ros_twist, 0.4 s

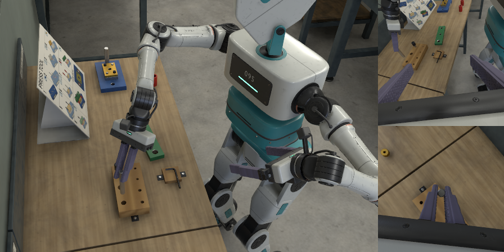R 640 17 158, 42 18 -89, 40 -91 0, 15. L 362 278 320, 9 -82 -57, -100 -5 -7, 128. Base. Camera 1033 856 1220, -45 -59 -68, -83 56 6

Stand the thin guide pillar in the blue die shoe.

right_twist: {linear: {x: -0.085, y: -0.192, z: 0.042}, angular: {x: -0.01, y: 0.01, z: -0.37}}
right_gripper: {position: 0.001}
left_twist: {linear: {x: 0.000, y: 0.000, z: 0.000}, angular: {x: 0.00, y: 0.00, z: 0.00}}
left_gripper: {position: 0.128}
cmd_vel: {linear: {x: 0.000, y: 0.000}, angular: {z: 0.000}}
